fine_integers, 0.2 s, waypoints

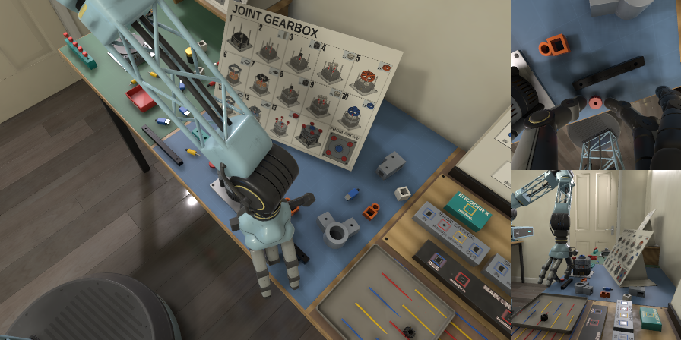R 540 -382 25, 0 0 -100, -60 -80 0, 30, tips 0 -28 175, 30 107 169, 0 25 178, -30 107 169. Camera 331 -525 746, 41 31 -86, 58 -82 -2
53959,-38224,2509,29758,-9951,-48,3038,0,-2841,17547,3034,10703,16931,0,2527,17794,-3034,10684,16937

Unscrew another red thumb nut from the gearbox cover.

53967,-38228,2793,29758,-9951,-47,2995,0,-2703,17545,3034,11903,16131,0,2541,17798,-3034,11884,16137
